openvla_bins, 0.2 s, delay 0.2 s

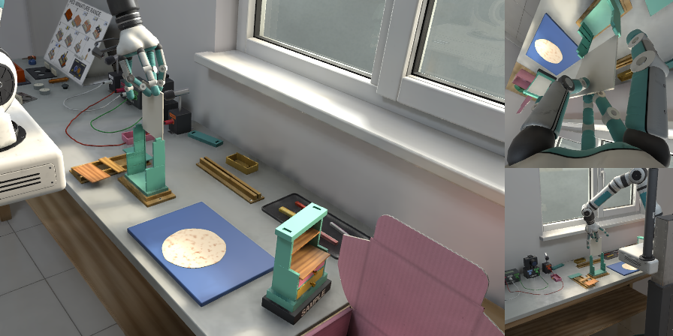R -243 -192 1203, 28 93 25, 80 -37 48, 4, tips 0 -12 147, 86 -28 147, 5 6 151, -7 8 147, -86 -28 147. Base. Camera 1461, 7 -88 -47

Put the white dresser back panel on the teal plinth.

127 137 133 127 128 127 0 128 128 128 128 128 128 128 128 128 128 128 128 128 128 128 128 128 128
